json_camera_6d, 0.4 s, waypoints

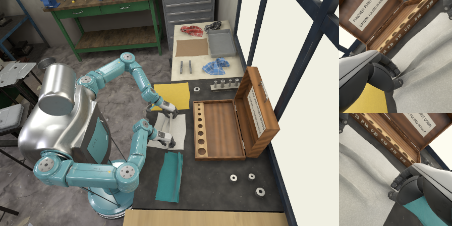R -12 183 1143, 14 63 77, 98 -1 -18, 12, tips 16 36 123, 21 62 124, 4 65 125. L 9 25 1269, 14 63 76, -98 1 17, 14, tips 15 -35 123, 21 -63 124, 4 -65 124. Base. Camera 1005, -12 -63 -77
{"right": {"position": [-0.012, 0.183, 1.143], "rotation": [0.106, -0.780, 0.617, 0.984, -0.005, -0.176], "gripper": 0.012, "thumb": [0.016, 0.036, 0.123], "index": [0.021, 0.062, 0.124], "middle": [0.004, 0.065, 0.125]}, "left": {"position": [0.009, 0.025, 1.269], "rotation": [-0.104, 0.777, -0.621, -0.985, 0.008, 0.175], "gripper": 0.014, "thumb": [0.015, -0.035, 0.123], "index": [0.021, -0.063, 0.124], "middle": [0.004, -0.065, 0.124]}, "base": [0.000, 0.000, 0.000]}

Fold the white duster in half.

{"right": {"position": [-0.015, 0.184, 1.144], "rotation": [0.097, -0.778, 0.621, 0.987, -0.003, -0.158], "gripper": 0.018, "thumb": [0.016, 0.031, 0.124], "index": [0.021, 0.065, 0.125], "middle": [0.004, 0.063, 0.124]}, "left": {"position": [0.009, 0.028, 1.274], "rotation": [-0.102, 0.778, -0.620, -0.987, -0.003, 0.159], "gripper": 0.020, "thumb": [0.016, -0.030, 0.124], "index": [0.021, -0.066, 0.125], "middle": [0.004, -0.064, 0.125]}, "base": [0.001, 0.000, 0.000]}
